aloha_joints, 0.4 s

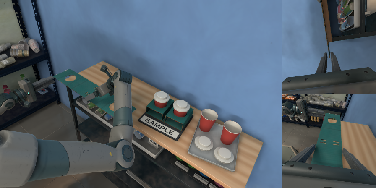R joints 46 20 -39 87 -104 79 -43, 669 -2 17, 6 72 -70, 100 -9 0, 119. L joints -11 15 1 117 10 -15 95, 614 300 2, 100 -9 0, 0 0 -100, 15. Torso joints 639. Base. Camera 51 -647 724, 67 40 -63, 55 -83 6
[-0.192, 0.265, 0.012, 2.049, 0.181, -0.268, 1.663, 0.12, 0.811, 0.348, -0.674, 1.520, -1.819, 1.383, -0.757, 0.93, 0.639, 0.000, 0.000, 0.000]

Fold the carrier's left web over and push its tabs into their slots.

[-0.129, 0.259, -0.004, 1.995, 0.181, -0.272, 1.650, 0.09, 0.812, 0.348, -0.675, 1.518, -1.820, 1.384, -0.758, 0.91, 0.639, 0.000, 0.000, 0.000]
